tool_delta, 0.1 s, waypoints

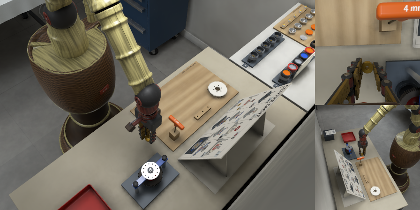R -23 973 511, -1 100 0, 70 0 -72, 25. Base. Camera 1039, 1 83 56, 100 -1 0

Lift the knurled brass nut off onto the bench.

R501499533500500501475 B500499500
